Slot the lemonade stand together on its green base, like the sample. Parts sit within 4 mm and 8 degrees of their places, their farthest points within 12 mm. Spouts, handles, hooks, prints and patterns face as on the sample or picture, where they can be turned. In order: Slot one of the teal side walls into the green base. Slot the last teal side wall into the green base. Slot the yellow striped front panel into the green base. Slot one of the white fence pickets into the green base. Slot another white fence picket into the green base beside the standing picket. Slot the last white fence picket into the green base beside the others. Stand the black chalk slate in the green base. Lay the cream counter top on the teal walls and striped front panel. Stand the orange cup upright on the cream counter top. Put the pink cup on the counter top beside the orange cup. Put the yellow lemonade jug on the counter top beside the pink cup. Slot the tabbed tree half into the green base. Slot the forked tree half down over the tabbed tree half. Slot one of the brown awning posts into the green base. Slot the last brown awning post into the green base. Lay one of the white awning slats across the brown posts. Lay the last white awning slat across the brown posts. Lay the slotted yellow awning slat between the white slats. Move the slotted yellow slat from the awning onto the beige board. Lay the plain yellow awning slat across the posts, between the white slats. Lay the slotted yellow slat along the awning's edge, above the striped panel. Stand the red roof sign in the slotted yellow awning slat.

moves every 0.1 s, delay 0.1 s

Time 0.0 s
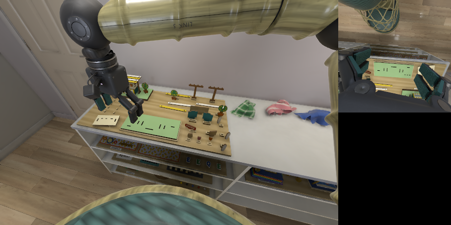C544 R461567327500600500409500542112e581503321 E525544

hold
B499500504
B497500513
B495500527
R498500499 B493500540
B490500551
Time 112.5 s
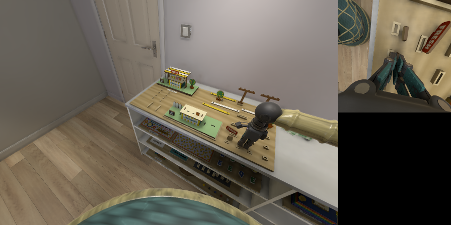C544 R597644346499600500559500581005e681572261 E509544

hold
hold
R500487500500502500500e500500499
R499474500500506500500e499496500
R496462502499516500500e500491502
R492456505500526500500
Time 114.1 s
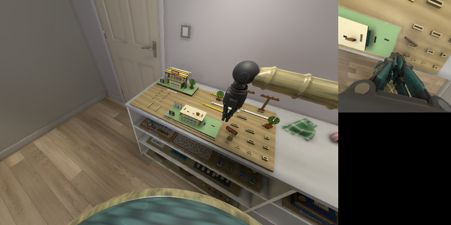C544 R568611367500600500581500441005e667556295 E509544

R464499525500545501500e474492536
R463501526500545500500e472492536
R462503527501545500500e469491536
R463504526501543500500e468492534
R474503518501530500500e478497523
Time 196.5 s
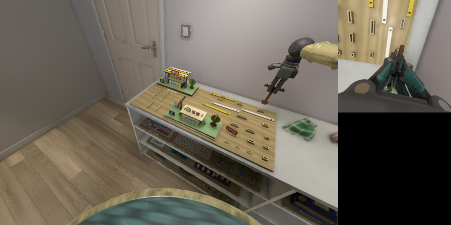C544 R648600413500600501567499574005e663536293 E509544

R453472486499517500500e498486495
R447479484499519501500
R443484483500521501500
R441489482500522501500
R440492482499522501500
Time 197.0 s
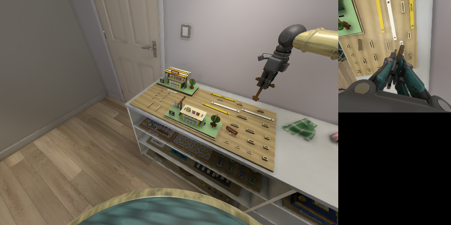C544 R624590406501600501587499549005e662530291 E509544

R440497482499523501500
R440499482500523501500
R440500482500523501500
R439500482500523501500
R440500483500522501500
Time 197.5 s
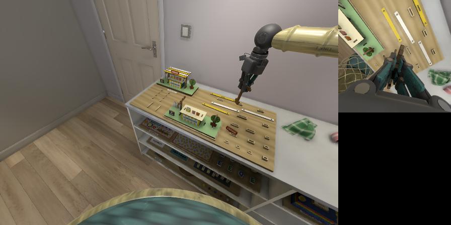C544 R592589396500600501600500508005e657521293 E509544

R440500483499522501500e481484515
R443500483499521501500e480485516
R447502484500518500500e479485515
R455512487500516501500
R464525490500515501500
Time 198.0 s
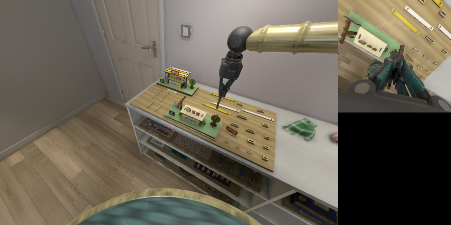C544 R563590386501600501596499471005e646512300 E509544

R476539494500514501500
R485548497500513501500
R492546498500511501500
R497537499500508500500
R499526499500505500500
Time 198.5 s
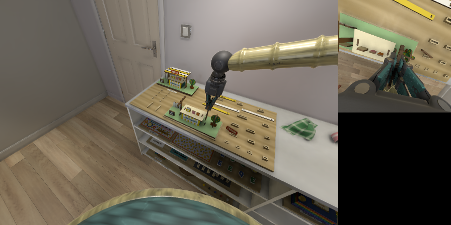C544 R553612384500600500586500448005e639514310 E509544

R500516500
R500507500
hold
hold
hold
R500501499
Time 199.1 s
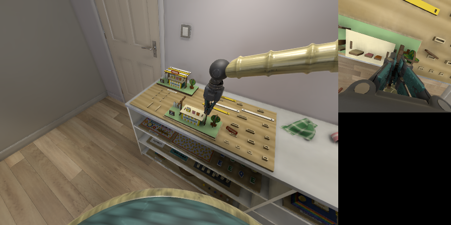C544 R553617384500600500585500447005e639515311 E509544

R501502498
R501503498
R500504499
R499505500
R499506500
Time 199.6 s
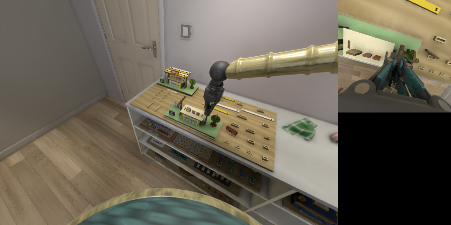C544 R553619383500600500585500447005e639516312 E509544

hold
hold
hold
hold
R500506500
R500511500
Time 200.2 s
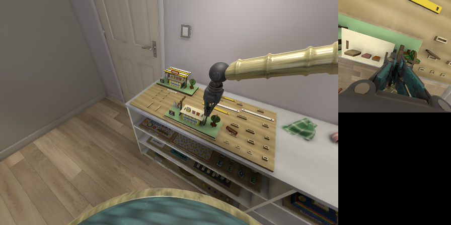C544 R553620383500600500585500447005e639517312 E509544

R500513500
R500512500
R500509500
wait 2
R500505499500501500511
R500502499
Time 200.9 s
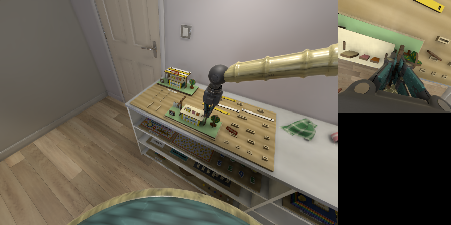C544 R553623383500600500585500447005e639518313 E509544

hold
hold
hold
hold
R499499500
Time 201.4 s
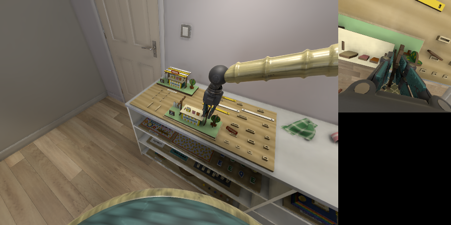C544 R553623383500600500584500446017e639517313 E509544

hold
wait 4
R501500500
hold
R500500500
hold
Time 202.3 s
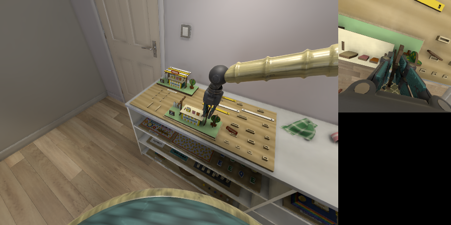C544 R554623383500600500584500446017e639517313 E509544

hold
R500488500e504499496
R500476500500499500517
R500469500
R502468502500497500500
R512474512500491500500
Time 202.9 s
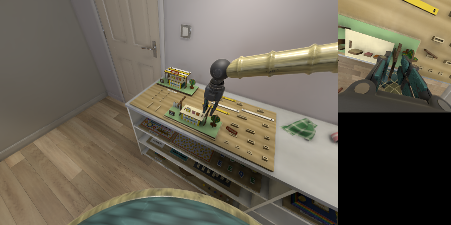C544 R553615383500600500585500447034e640515310 E509544

R523480524500485500500
R533488534499477500500
R539492541500470500500
R542496543500467500500
R542500542500465500500
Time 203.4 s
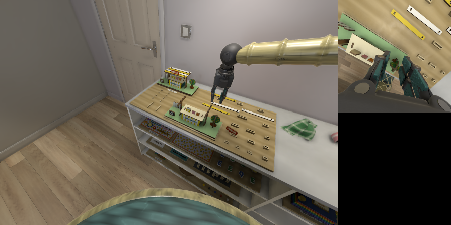C544 R567605397499600500598500479034e644519308 E509544

R538505539501466499500
R534509537501468499500
R530515533501470499500
R527523528501471499500
R522530524501472500500
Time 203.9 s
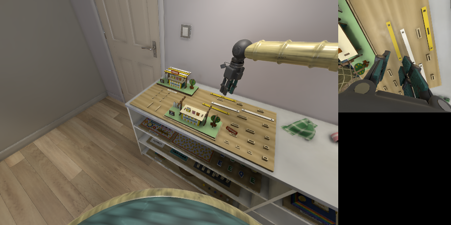C544 R587608418499600499592501538034e645529314 E509544

R518536520501474500500
R513542515501475499500
R509545511501476499500
R505542506501480499500
R502537503501485500500e501522506
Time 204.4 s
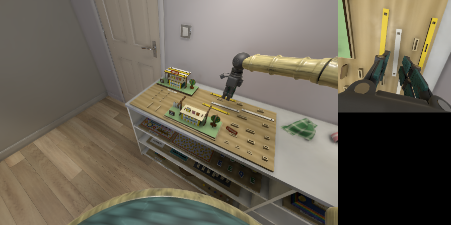C544 R597630428500600500561501579034e644545321 E509544

R501526501500491500500e501516503
R500517500500496500500e501510501
R499507500
R499502499
hold
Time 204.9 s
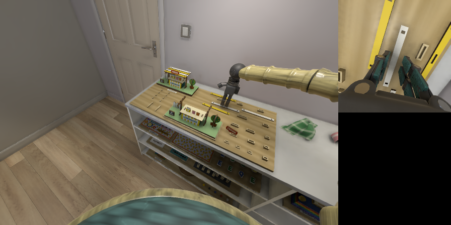C544 R597641428499600500551501586034e644550322 E509544

hold
R499503500500500500494
R498507500
R498511500
R499511500
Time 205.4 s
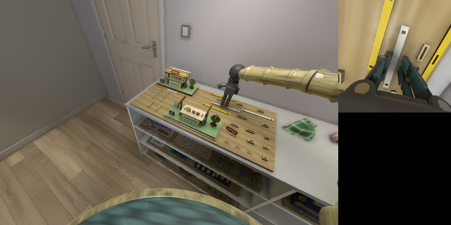C544 R597643428500600500551501586028e644551323 E509544

R499509500
R499506500
hold
hold
hold
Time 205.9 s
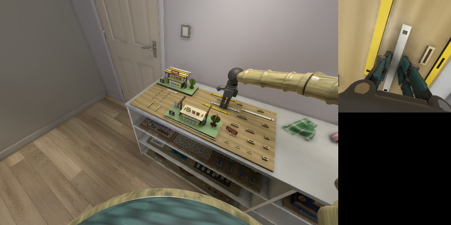C544 R597647428500600500551501586028e644552323 E509544

hold
R500500500501500500484
hold
hold
hold
hold
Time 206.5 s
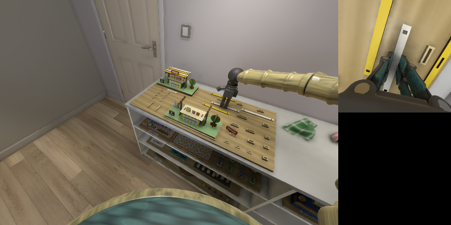C544 R597647428499600500551500586018e644552323 E509544

hold
R499488499500500500490
R499475499
R496460498
R493453496
R489451494
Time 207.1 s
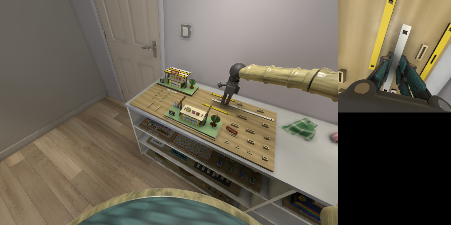C544 R596637428499600501551500586018e644548321 E509544

R485455492499501500500
R480460490
R475465487
R470471484
R465477481
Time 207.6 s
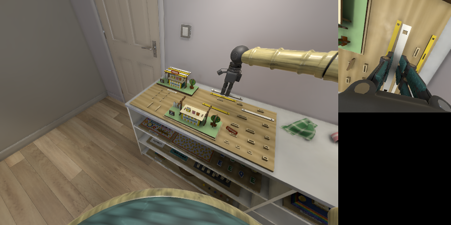C544 R586613422500600500552500585018e643534318 E509544

R459482478
R454488476500501500500
R450493474e491491504
R448497473
R447500473
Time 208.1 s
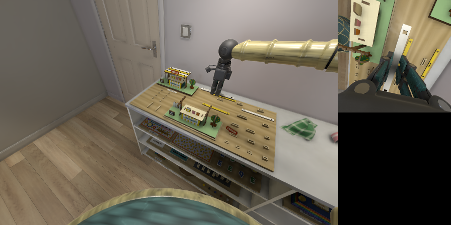C544 R562605409500600501553499585018e639527319 E509544

R447501472
R451502474
R457503477
R466504482500501501500
R474506487
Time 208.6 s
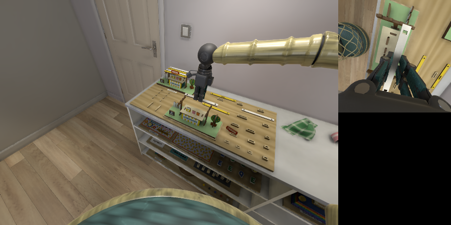C544 R537606396500600501553499585018e630522324 E509544

R485507492
R494508497
R499506500
hold
hold
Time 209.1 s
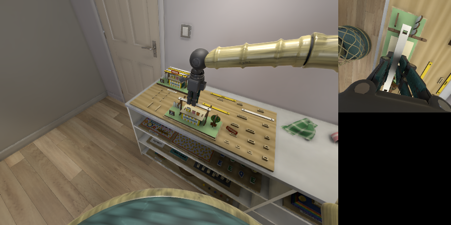C544 R531610393499600501553500584018e628523326 E509544

hold
R500502499
R500506499
R500507499
R500505499
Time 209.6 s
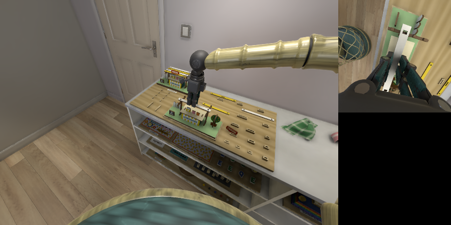C544 R531612393499600501553500584018e628523326 E509544

R500503500
hold
hold
hold
R500503499
R500505499
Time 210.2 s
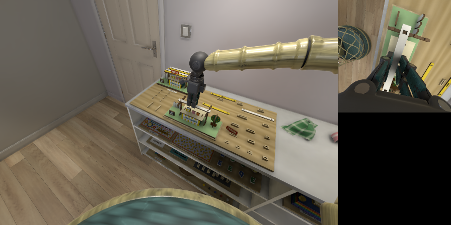C544 R531613393500600501553500584018e628524326 E509544

R499505500
hold
R500503500
R500503500499500500500
hold
hold
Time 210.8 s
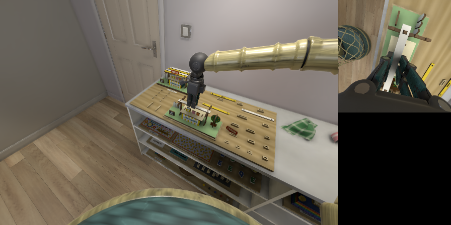C544 R531613393499600500553500585018e628524327 E509544

R500502500500500500510
R500501500500500500508
R500500500
hold
hold
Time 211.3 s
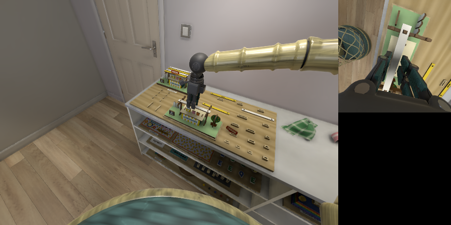C544 R531614392499600500553500585026e628524326 E509544

hold
hold
hold
R502492500500500500508
R506484501
R521482502
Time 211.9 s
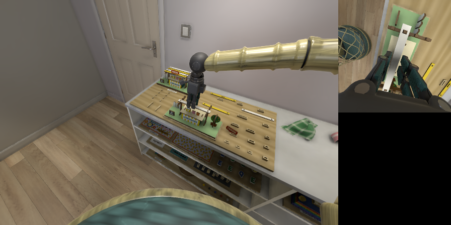C544 R532612392499600500553500585026e628524326 E509544

R537485504e524503482
R552489507
R558493508
R560495508
R560496507
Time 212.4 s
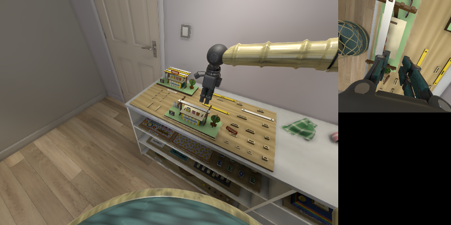C544 R553606395499600501553500585034e641525315 E509544

R560498507
R560499508
R560500508
R560501508e519513481
R560502508e518514482
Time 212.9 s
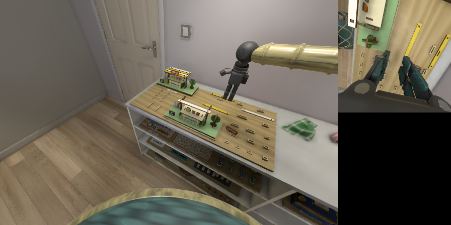C544 R589604400499600500553500585034e657531299 E509544

R559505508
R559508508500499499500
R558511507
R554516507500500499500
R551522507
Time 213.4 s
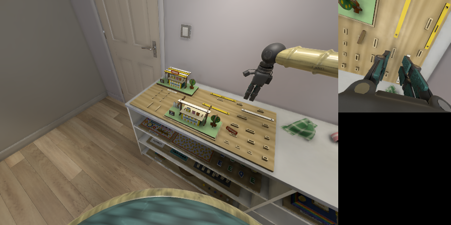C544 R621609405499600500553500585034e664538292 E509544

R544528506
R537532505
R528536504
R521539503
R513539502
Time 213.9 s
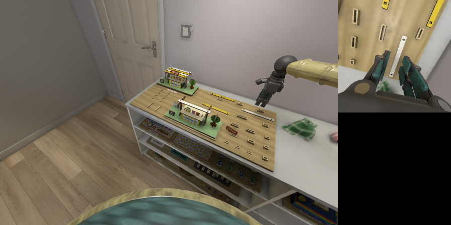C544 R642626407499600500553501585034e667547292 E509544

R507534501e501516505
R502525500e501513503
R499515500
R499506500
hold
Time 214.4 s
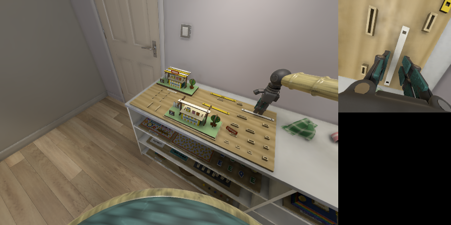C544 R645640408500600500553500585034e667552293 E509544

hold
hold
R499503501500500500494
R499507502
R499511502
R499512501500501500500
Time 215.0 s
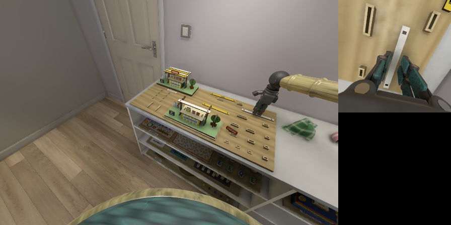C544 R645642408500600500553500585028e667552294 E509544

R499510500
R499506500
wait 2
R500500500
hold
R499500500500500499484
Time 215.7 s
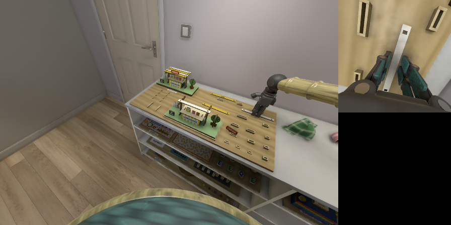C544 R645646409499600500554500584028e666554295 E509544

hold
R499499500500500500500
hold
hold
hold
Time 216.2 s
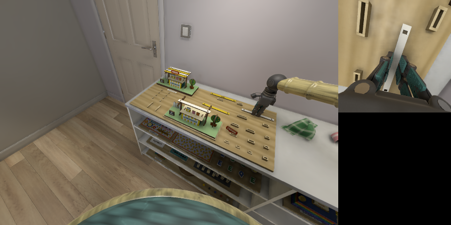C544 R645646409500600500554500584018e666554295 E509544

R499488500500500500490
R498475500
R494461499
R490453499
R483452499
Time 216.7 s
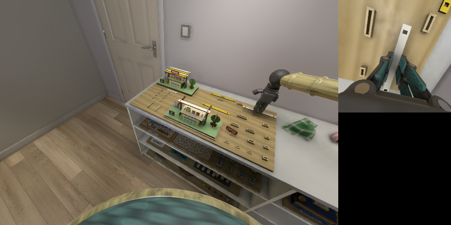C544 R643635409500600500554500584018e666548293 E509544

R477456499
R470461499
R463465499
R456471499
R451476498e490487510
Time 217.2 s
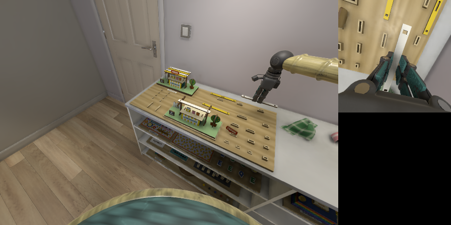C544 R630615408500600500554500584018e664540293 E509544

R446481498e489490513
R443486498
R441492498
R440495498
R440497497
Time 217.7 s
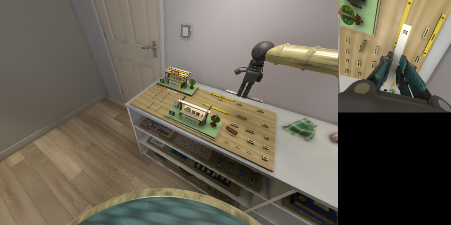C544 R602606407500600500554500584018e657534301 E509544

R440499497
R440500498
R440501498
R440501498
R441501498e473496525
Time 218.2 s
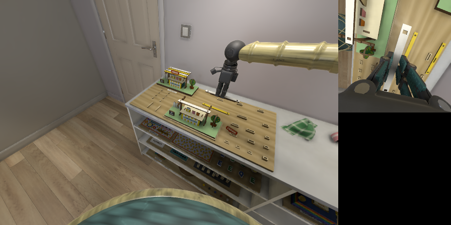C544 R566606405500600500554500584018e641527316 E509544

R446502498
R453504498
R462504498
R472504499
R484506500
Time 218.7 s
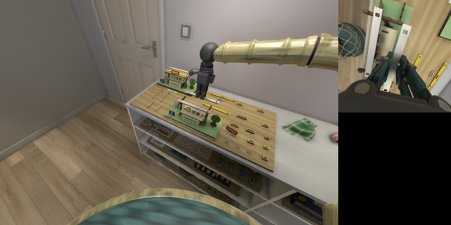C544 R543607404500600500554500584018e630525325 E509544

R493507500
R498505500
hold
hold
hold
R500501499
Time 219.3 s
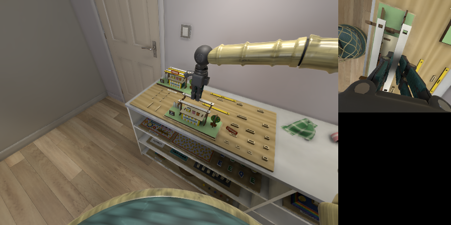C544 R538610404500600500554500584018e628526328 E509544

R501503498
R500504498
R500505498
R500505499
R500505500
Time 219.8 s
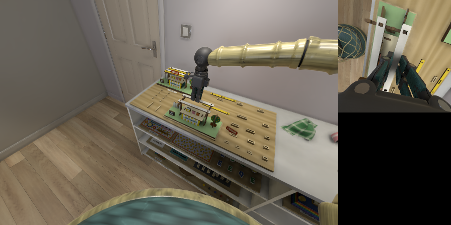C544 R538612403500600500554500584018e628526327 E509544

hold
hold
hold
R499503499
R499505499
hold
